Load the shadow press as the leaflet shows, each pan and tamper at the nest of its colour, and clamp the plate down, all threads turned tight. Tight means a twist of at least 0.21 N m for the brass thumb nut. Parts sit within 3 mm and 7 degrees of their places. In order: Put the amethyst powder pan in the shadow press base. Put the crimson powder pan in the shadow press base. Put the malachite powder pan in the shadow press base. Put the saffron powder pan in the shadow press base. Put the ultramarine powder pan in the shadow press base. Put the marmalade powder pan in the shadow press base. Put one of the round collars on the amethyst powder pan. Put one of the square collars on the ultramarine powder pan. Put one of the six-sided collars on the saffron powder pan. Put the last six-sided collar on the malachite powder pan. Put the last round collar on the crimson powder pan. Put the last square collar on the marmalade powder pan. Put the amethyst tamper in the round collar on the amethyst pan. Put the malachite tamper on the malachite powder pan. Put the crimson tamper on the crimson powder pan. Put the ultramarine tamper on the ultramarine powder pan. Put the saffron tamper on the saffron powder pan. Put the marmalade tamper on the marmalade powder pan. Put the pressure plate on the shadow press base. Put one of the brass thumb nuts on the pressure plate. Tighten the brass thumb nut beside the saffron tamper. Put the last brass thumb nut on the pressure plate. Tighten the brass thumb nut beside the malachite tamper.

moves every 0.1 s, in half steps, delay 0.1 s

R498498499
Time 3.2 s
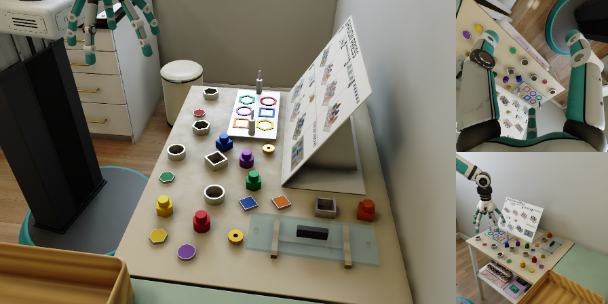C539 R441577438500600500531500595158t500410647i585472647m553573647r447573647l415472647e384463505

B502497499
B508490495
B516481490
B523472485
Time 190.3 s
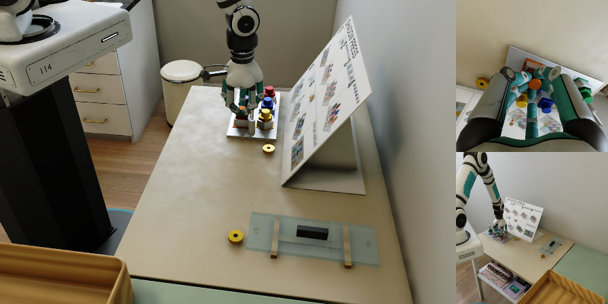C539 R507643474501600501566498575020t500485645i519493647m514516647r489515647l488495644e456492462

Rm485484488l511500494
hold
R497502496t500504498i490505495m492491495r508493495l506500497
R498500499t500500499i499500500m500499500r501500500l500501500
R498498499t500499500i501500500m501500500r500501500l499500500
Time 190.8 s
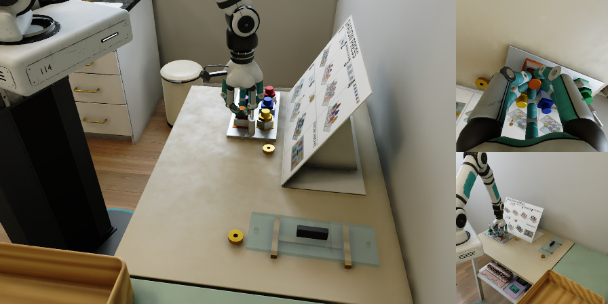C539 R507643474501600501566499576021t500485645i519493647m514516648r489515647l488495645e456492462

Rm500500499r499501500
R497496496t500499500i501499500m500500499r499501500l499499500
R497494496t500499500i501499500m500500499r498502500l498499500
R499484497t500495500i505498499m502503499r497504500l493497500
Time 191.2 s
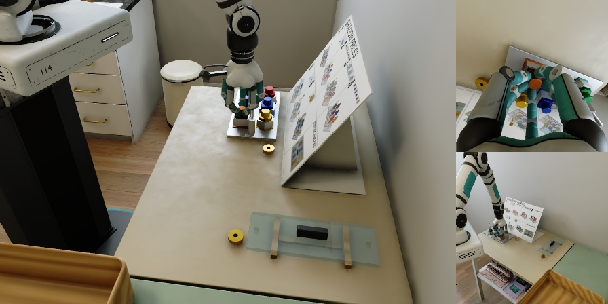C539 R507643474501600501566498575024t500483645i521492648m516518648r488516647l487495645e456492462

R498468499t500490501i507498499m503507499r495507500l486495501
R498456487502500501500t500487501i510498499m504509499r494509500l481494501
R501452469502496501500t500486501i511498500m505509500r493510500
R504456443500492500500t500487501i511497500m506509500r493510500l483495502
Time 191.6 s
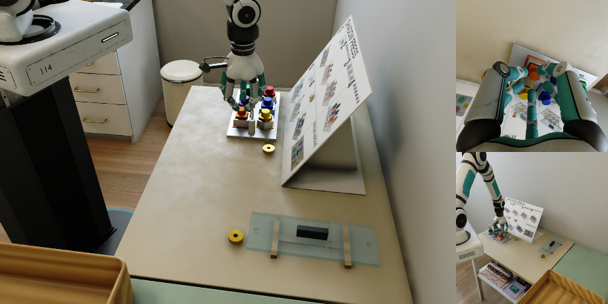C539 R508634471501600502565498576045t500470646i529490646m519525647r482524646l472491645e451487459

R507468415500490500500t500488500i511497500m506509500r493510500l487496501
R510480397500488500500l487496502
R510488392500486500500t500495500l495499501
R512494393498486499500
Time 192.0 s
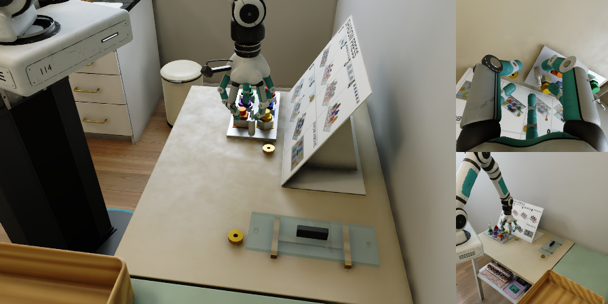C539 R510630453500600503559498581066t500459646i539487646m524533647r476533646l460487647e450484451

R510498392497484501500
R510498392497484501500l501500500
R512498393498484499500
R512498393500484500500
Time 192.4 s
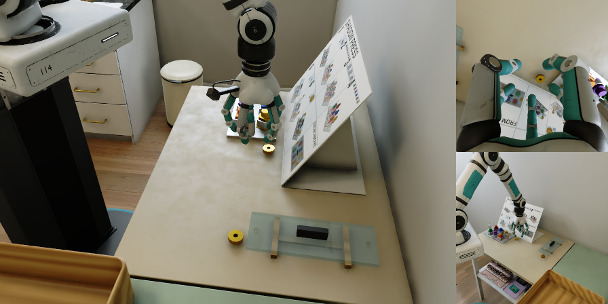C539 R513629426500600502547498588068t500458647i540487646m525534647r475534646l460487647e451486436

R514498394500484500500
R520500395498482499500
R528500397498482499500
R536500399497484501500
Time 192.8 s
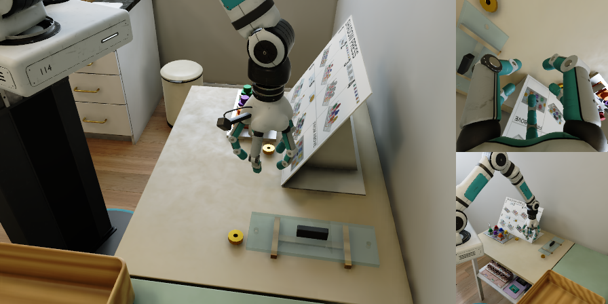C539 R518630402500600503534498594068t500458647i540487646m525534647r475534646l460487647e453492425

R544500401498486499500
R552504408498486499500
R558508413498486499500
R557518424498488499500
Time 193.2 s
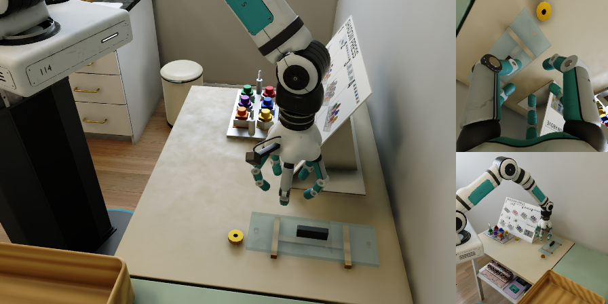C539 R530631381499600502524498597068t500458647i540487646m525534647r475534646l460487647e459504415

R548532437498490499500
R532538458
R514534478501496498500
R504524493
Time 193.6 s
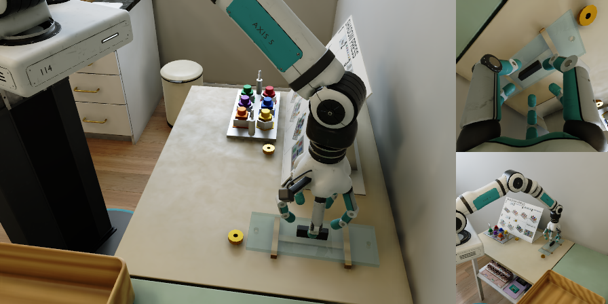C539 R538638372499600502519498598068t500458647i540487646m525534647r475534646l460487647e463516410

R498510499498500499500
hold
hold
hold
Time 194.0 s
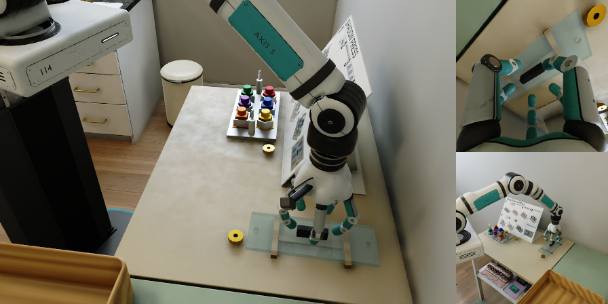C539 R538640371499600501518499598068t500458647i540487646m525534647r475534646l460487647e464519409

hold
R497510501498498499500
R497522501
R496526503499500497500
R497522501499500497500
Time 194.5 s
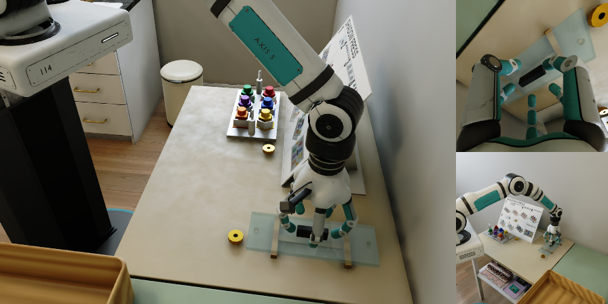C539 R538644372500600501517500598068t500458647i540487646m525534647r475534646l460487647e465521409

R497516501
R497514501
hold
hold
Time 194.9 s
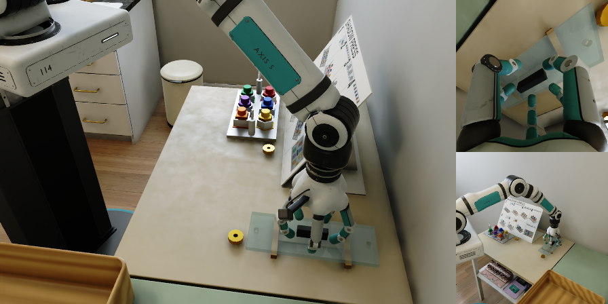C539 R538648372500600500517500599068t500458647i540487646m525534647r475534646l460487647e465523409

R498498499
hold
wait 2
Rt500504500i497501500m498497500r502497500l504501500
Rt500505500i496501500m497496500r503496500l505502500
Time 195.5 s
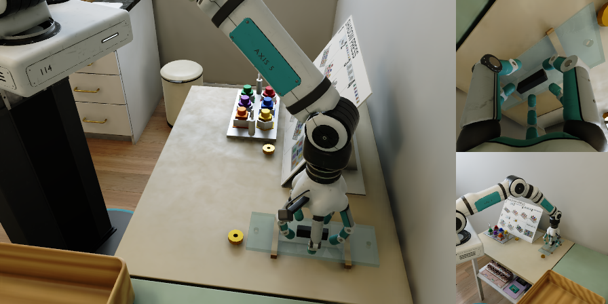C539 R538648372500600500517500599067t500459647i540487646m525534647r475534646l460487647e466524409

Rt500505500i496501500m497496500l505502500
Rt500505500i496501500m497496500r503496500l505502500
Rt500505500i496501500m497496500r503496500l502501500
Rt500505500i496502500m497496500r503496500l501500499
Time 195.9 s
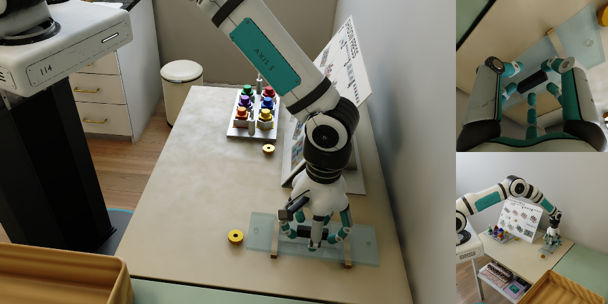C539 R538648372500600500517500599055t500465647i536488647m521529647r479529647l464488647e466524409

Rt500505500i500501500m497496500r503496500
Rt500505500i501500500m497496500r503496500
Rt500505500i501500500m497496500r503496500
Rt500505500m497496500r503496500l500501500
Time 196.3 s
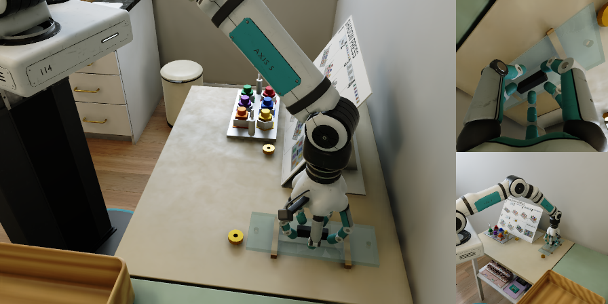C539 R538648372500600500517500599043t500471647i536488647m518525647r482525647l464488647e466524409

Rt500505500m497496500r503496500
Rt500505500m497496500r503496500
Rt500505500m497496500r503496500
Rt500505500m497496500r503496500
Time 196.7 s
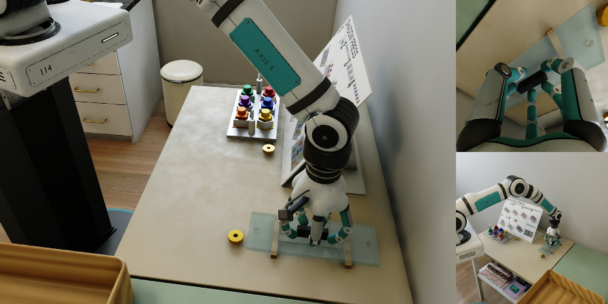C539 R538648372500600500517500599034t500477647i536488647m515521647r485521647l463488647e466524409

Rt500505500m497496500r503496500
Rt500505500m497496500r503496500
Rt500505500m497495500r503496500
Rt500505500m497495500r503496500
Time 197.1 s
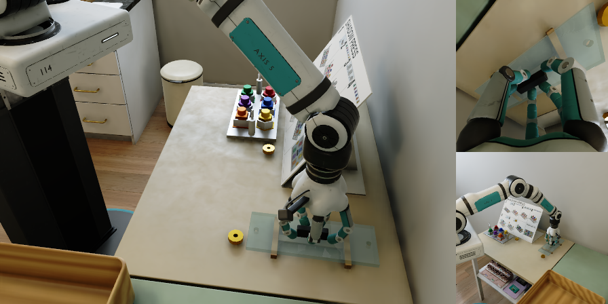C539 R538648372500600500517500599021t500483647i536488647m512516647r488516647l463488647e466524409

Rt500505500m496495500r503496500
Rt500505500m496495500r503495500
Rt500500499m499499499r502497500
Rt500508495i488504496m493489492r507490493l512504496
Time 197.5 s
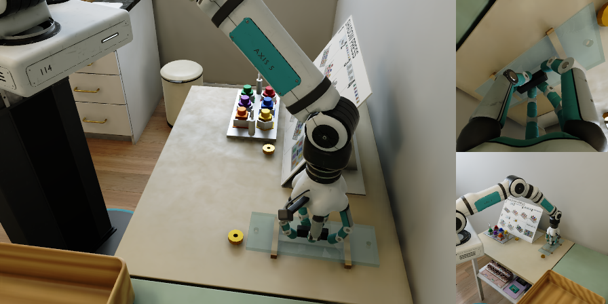C539 R538648372500600500517500599015t500486648i536488647m509513648r491513648l463488647e466523409

Rt500516489i477507490m487481484r513482485l523507490
Rt500522485i470510485m483475478r517476478l530510485
Rt500521486m484476480r515477480
Rt500520487i473510487m486476480l523511489
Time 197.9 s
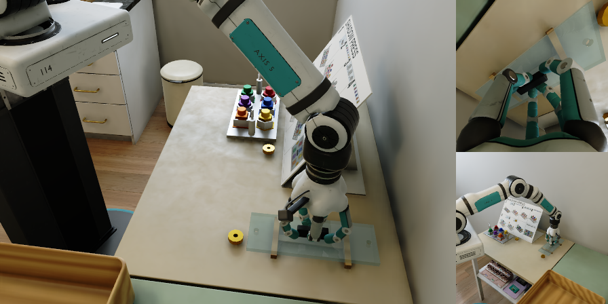C539 R538648372500600500517500599010t500488645i531488645m506512646r493512646l481488640e466524409

R498490499t500518489i478510489m488477483r512478482l499509501
R498484499t500519488i488511493m488475481r513476480l495511502
R497474501t500515492i508509503m492479486r510480485l488510505
R495462504500502500500t500514491i509510503m491478485r510479484l489511503
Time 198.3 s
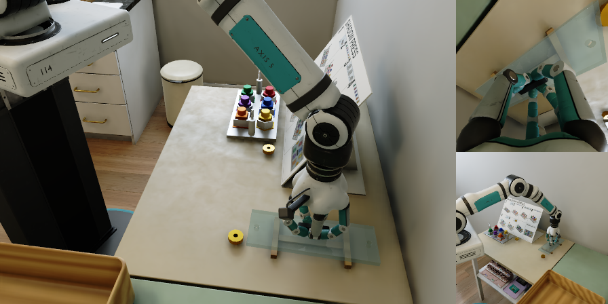C539 R538645372500600500517500599010t500489645i517488640m507513646r493513646l482489641e465522409

R487452511500508500500t500516489i506512501m489475481r512476481l492513501
R477446522500514500500t500518488i501514499m487472478r512473479l499514498
R465446536500518500500t500520486i499515497m486470475r514471475l502516496
R454446548500524500500i500516497m487471477l501516497
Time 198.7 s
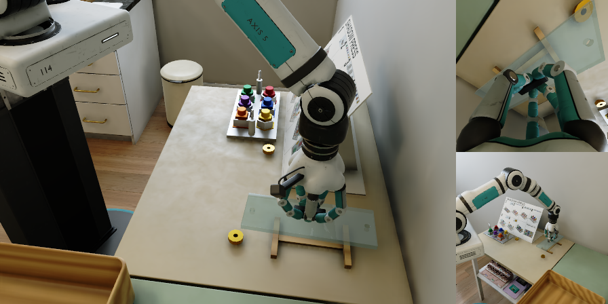C539 R534635377501600500527500596010t500489645i518489641m507513646r494513646l480489642e461509413

R447448560500528500500t500519487i501517497m488471477r512472477l500517497
R443452567500532500500r511471477
R447458574502534501500i502518498m488470477l499518498
R456466578502534501500
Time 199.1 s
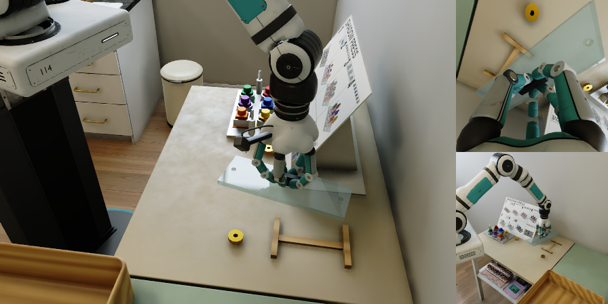C539 R522625392501600500549500587010t500489645i518489641m507513646r494513646l480490642e453493421

R465472581502536501500i503519498m488470476r510470476l498519497
R473478583502536501500
R482484584502534501500m489469476r510469476
R487488584500534500500
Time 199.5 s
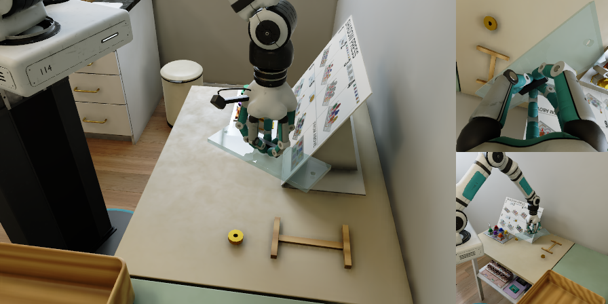C539 R517621410501600500571500571011t500490645i518489641m507513646r494513646l480490642e448485431

R491490584500534500500
R495492586502534501500m489468475r510468475
R499496586502536501500
R501496587502536501500
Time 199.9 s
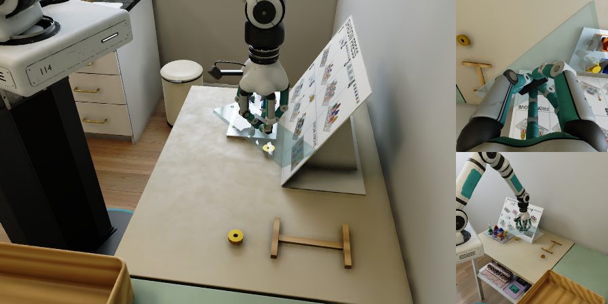C539 R516620427500600499585500552010t500490645i518489641m507513646r494513646l480490642e447482437

R500496589501534498500
R499496590501534498500i502519498m489468474r509467474l498520497
R499496595503536499500
R500496598502536501500
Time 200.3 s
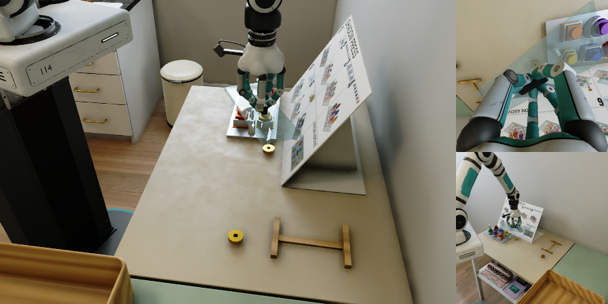C539 R517620450501600500597499524010t500490645i518489641m507513646r493513646l480490642e447482449

R501498600500534500500
R501498600501532498500
R501498600501530498500
R500500598502528501500t500519486m490467473r509466473
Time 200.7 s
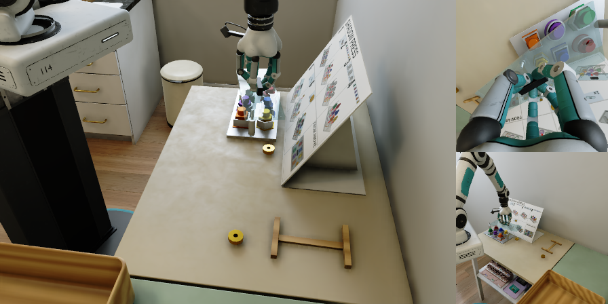C539 R517620473501600499600499499010t500490645i518489642m507513646r493513646l480490642e448483459

R500506584502522501500
R500514568501516498500
R499520545501510498500
R498522517
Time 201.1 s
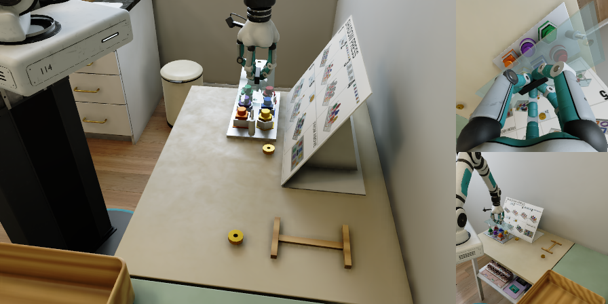C539 R518624489500600499599499485010t500490645i518489642m507513646r493513646l480490642e450487467

R497516501
hold
hold
hold
hold
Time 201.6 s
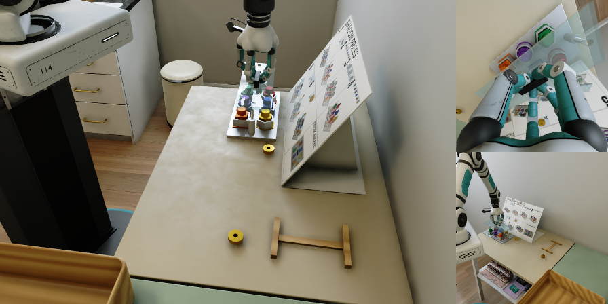C539 R518626489501600499599499485010t500490645i518489642m507513646r493513646l480490642e451489468

hold
R498498499501502498500
R496502500500504496500
R496506500501504494500
R496506500501504494500
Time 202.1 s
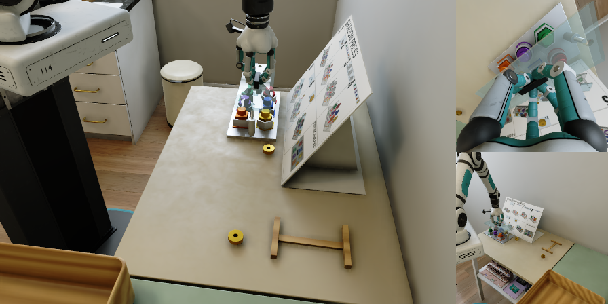C539 R517628489503600500598497483010t500490645i518489642m507513646r493513646l480490642e451488468

R496506500499502497500
R497508501
R498508499
R496506498
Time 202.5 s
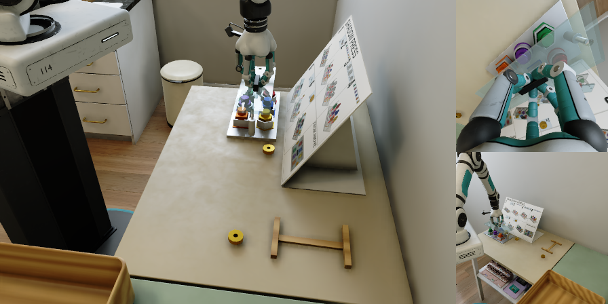C539 R518630489504600500598496482010t500490645i518489642m507513646r493513646l480490642e452490468

R496506498
R497506501
R497506501
R498506499
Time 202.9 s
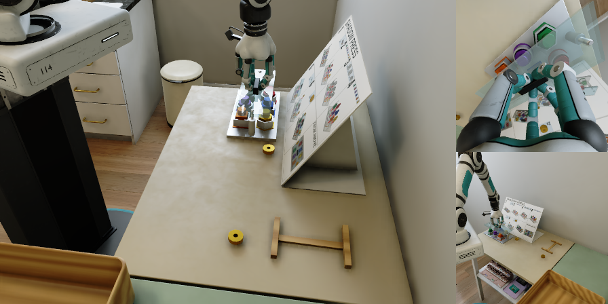C539 R517632489504600500598496482010t500490645i518489642m507513646r493513646l480490642e453491469

R498506499
R498506499
R496506498
R498506499t500520486m490466473r508467474
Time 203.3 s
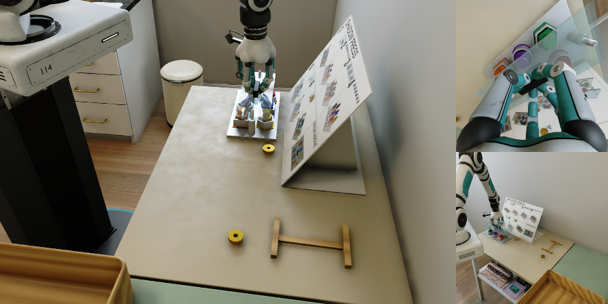C539 R517634489504600500598496482010t500490645i518489642m507513646r493513646l480490642e454492469

R498506499
R497504501
hold
hold
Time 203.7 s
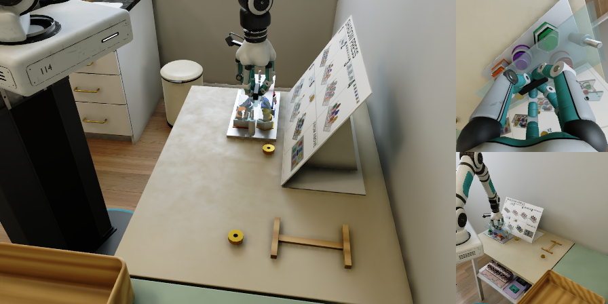C539 R518636489504600500598496482010t500490645i518489642m507513646r493513646l480490642e455493469

Ri502516498m488467473r510468474l500517497
R498498499t500510494i500506500m492484490r507484490l501506499
Rt500499500i500500501m500499500r500500501l500500501
R498496499i501500500m501500500r499500500l499500500
Rm501500500r499500500
R498496499t500500499i502501500m501500499r499500499l498501500
R498492499t500499499i503501500m501500499r499500499l497501500
R496476498t500494499i508500501m504504499r496504499l492500501
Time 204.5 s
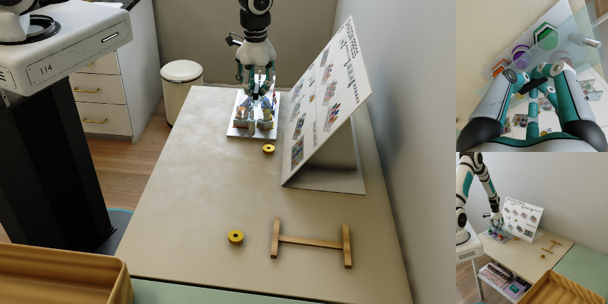C539 R518636489504600499598496482016t500487645i518487642m508515647r492516647l479488642e455493469

R496464495t500485501i516499503m509509499r491509499l484499503
R494462478500494500500i520499504m509509499r489509499l482499503
R492472455500486500500i512500503m506506500r493505500l489499503
R489484428500476500500i504501502m502502501r498501501l496500502
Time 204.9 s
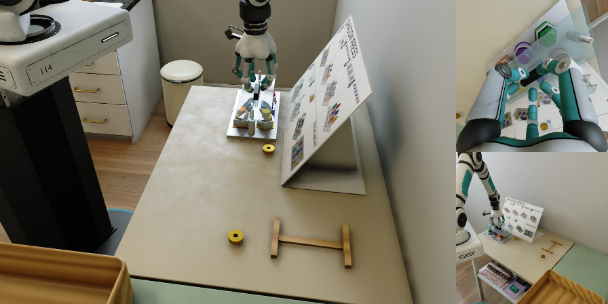C539 R517629486504600500599496486038t500474646i534487645m516523646r484523645l464488645e451488465

R486494408499470502500m500499501l501501501
R483502405497466501500i497502501l503501501
R485504410497464501500
R485504415497464501500i497501500l503501500
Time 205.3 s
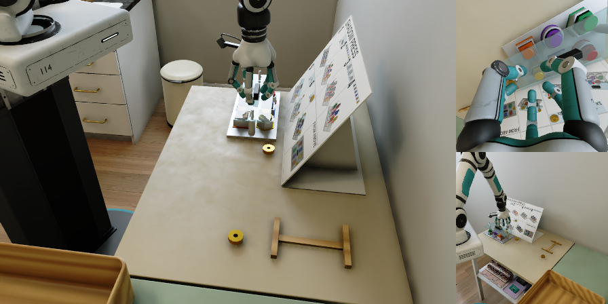C539 R514629466504600500599496509040t500472646i535488646m517523647r483523646l464488647e450485456

R486504417497466501500i497501500l503501500
R485506422497466501500i497501500l503501500
R486506424499464502500i497501500l503501500
R488504425499464502500i497501500l503501500
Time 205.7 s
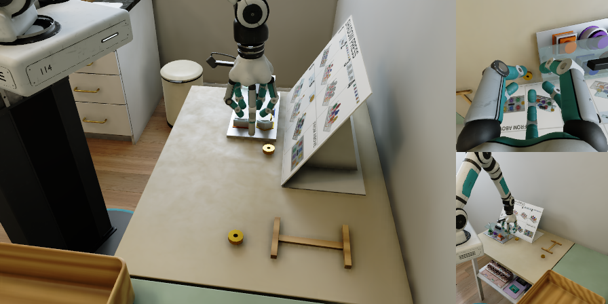C539 R512630448503600500593497536040t500472646i532489647m517523647r484523646l467489647e450485447

R488504425497466501500i497501500l503501500
R487504427497466501500i497501500l503501500
R486504429498464499500i497501500l503501500
R488506430500464500500l503501500
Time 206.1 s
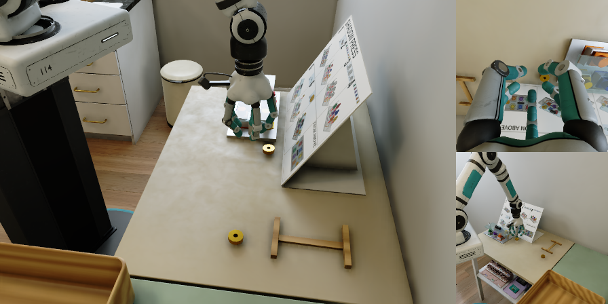C539 R509632432502600500580498560040t500472646i529491647m517523647r484523646l470490647e450485438

R487506427499464502500l503501500
R488504425497466501500
R487504427497466501500
R488504425499464502500
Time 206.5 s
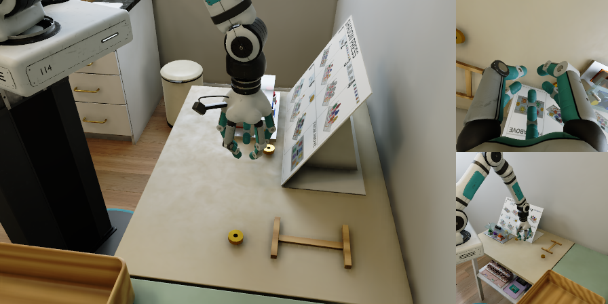C539 R507633416502600500561499579040t500472646i527491646m517523647r484523646l473491647e450487430

R487504423500464500500
R485506419498466499500
R486506415497466501500
R487508411499464502500
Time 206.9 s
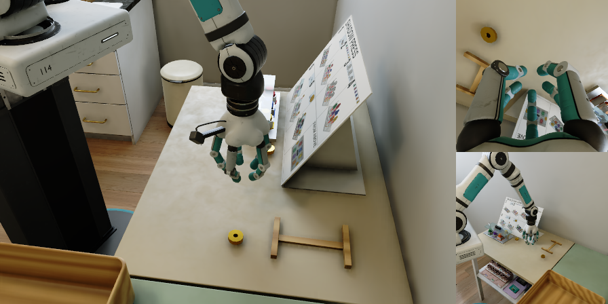C539 R504635398501600500537499593040t500472646i527491646m517523647r484523646l473491647e449490420

R485512410500466500500
R485514415500470500500
R485516426497476501500
R491518450498484499500
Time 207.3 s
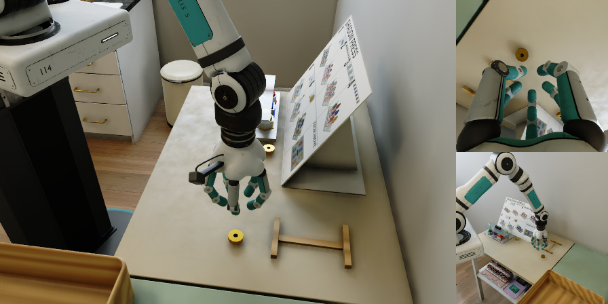C539 R502637381500600501515499599040t500472646i527491646m517523647r484523646l473491647e449494412

R495518472500490500500
R497512489
hold
R497498501
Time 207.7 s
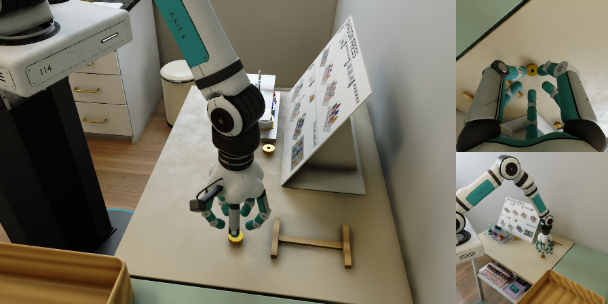C539 R501641373500600501506499600040t500472646i527491646m517522647r484523646l473491647e450498408

hold
hold
R497516501498494499500
R496534503498490499500
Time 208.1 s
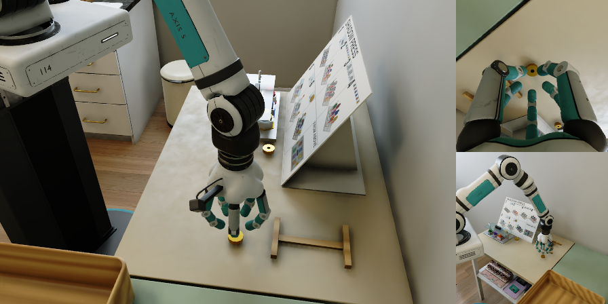C539 R501642373500600500506500600040t500472646i527491646m517522647r484523646l473491647e449498408

R498538504500488500500
R499532502500488500500
R497528501
R497524501
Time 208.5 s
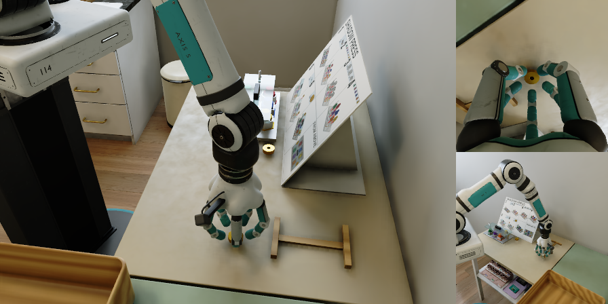C539 R501650374500600500497500600040t500472646i527491646m517522647r484523646l473491647e453503406

R497516501
R498510499
R498506499
hold
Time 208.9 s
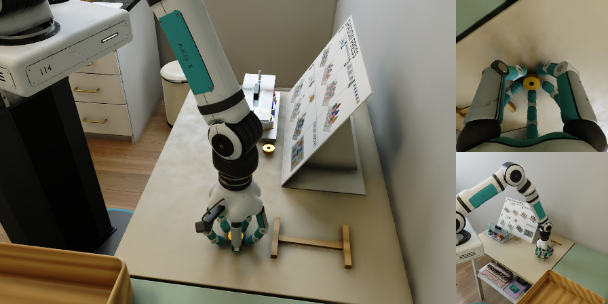C539 R501654374500600500497500600040t500472646i527491646m517522647r484523646l473491647e454506405

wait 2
Rt500502500i497501500m498497500r502497500l503501500
Rt500506500i494502500m496495500r504495500l507502500
Rt500509500i491503500m494492500r506492500l510503500
Ri495502500m497496500r503496500l505502500
